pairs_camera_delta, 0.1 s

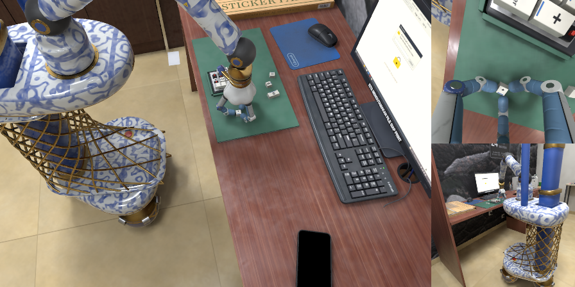R 72 -92 1122, 3 53 85, 100 -10 2, 22, tips 0 -19 132, 16 10 133, -16 10 132. Base. Camera 1672, -4 -52 -85

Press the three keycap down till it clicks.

position x=+0 y=+0 z=+1 grip=-1 thumb thumb_x=+0 thumb_y=+2 thumb_z=+0 index index_x=-1 index_y=+0 index_z=+0 middle middle_x=+1 middle_y=+0 middle_z=+0 | base forward=+0 left=+0 turn_left=+0.0
